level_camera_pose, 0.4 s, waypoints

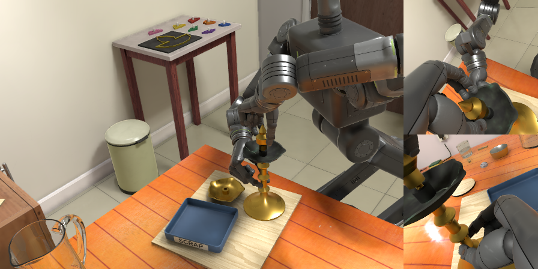R 92 666 799, 58 47 -66, -75 -1 -66, 3, tips 16 34 124, 16 60 126, 7 45 63, -10 43 56, -22 42 50. L 99 517 795, 0 100 -1, 33 -1 -94, 38, tips 16 -20 124, 24 -74 125, 6 -73 125, -10 -42 58, -22 -41 52. Base. Camera 758, -5 53 85, 99 10 0
R523666450558547434425499434003t500500500i500500500m500500500r500500500l500500500 L525629449500600499533499406038t500500500i500500500m500500500r500500500l500500500 B500500500

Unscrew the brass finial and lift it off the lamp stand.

R523667450558547434425500434000t499520492i503482493 L524630449500600500443500418040t499501500i500499500m501499500r500502506l501502507
